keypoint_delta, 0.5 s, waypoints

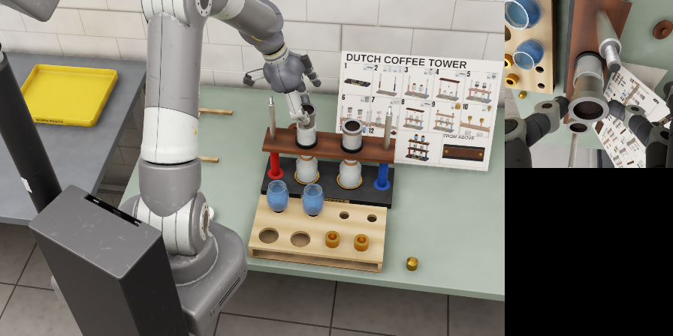R 50 1175 1271, 34 94 -2, 6 0 100, 46, tips 0 -36 176, 30 100 175, 0 33 178, -30 94 176. Base. Camera 1451, -5 74 68, 100 7 0

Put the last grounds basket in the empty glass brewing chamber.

R500540499500499516499499486t500510497i500500500m500484496r500500500 B500500500
